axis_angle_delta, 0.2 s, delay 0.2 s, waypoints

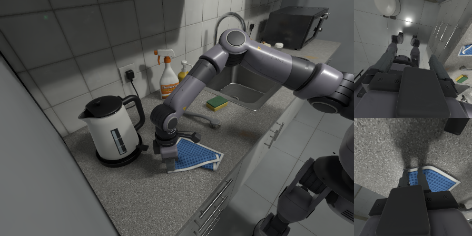R 409 -539 21, 0 1 -100, -58 -81 -1, 25. L 335 -66 268, 0 0 -100, 0 -100 0, 94. Camera 614 -258 517, -51 -57 -64, -72 69 -5

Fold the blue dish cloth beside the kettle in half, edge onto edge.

right position: 0.0 0.0 -0.8; rotation: 0.25 0.34 0.91 0.6
